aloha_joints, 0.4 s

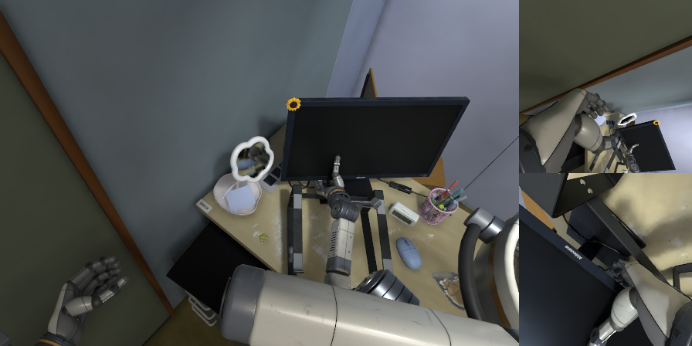R joints 7 2 55 92 17 -39 152, 406 -572 145, 77 -61 17, 10 -15 -98, 96, tips 16 -37 105, 23 117 115, 6 120 114, -12 111 115, -28 115 94. L joints 62 79 -71 113 151 -25 35, 442 121 378, -5 -100 -1, -92 4 39, 47, tips 15 -16 124, 21 -77 125, 4 -78 125, -12 -78 122, -27 -81 110. Torso joints 610. Camera 117 101 1038, 39 -43 -81, -68 -73 6
[1.085, 1.384, -1.237, 1.978, 2.644, -0.443, 0.607, 0.49, 0.015, -0.016, 0.124, 0.021, -0.077, 0.125, 0.004, -0.078, 0.125, -0.012, -0.078, 0.122, -0.027, -0.081, 0.110, 0.129, 0.042, 0.959, 1.611, 0.302, -0.673, 2.654, 1.00, 0.016, -0.037, 0.105, 0.023, 0.117, 0.115, 0.006, 0.120, 0.114, -0.012, 0.111, 0.115, -0.028, 0.115, 0.094, 0.610]

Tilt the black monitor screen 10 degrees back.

[1.085, 1.385, -1.236, 1.978, 2.645, -0.444, 0.606, 0.48, 0.015, -0.015, 0.124, 0.021, -0.077, 0.125, 0.004, -0.078, 0.125, -0.012, -0.078, 0.122, -0.027, -0.081, 0.110, 0.184, 0.042, 0.977, 1.767, 0.156, -1.025, 2.733, 1.00, 0.014, -0.036, 0.106, 0.021, 0.130, 0.107, 0.004, 0.129, 0.109, -0.013, 0.130, 0.105, -0.030, 0.125, 0.083, 0.610]
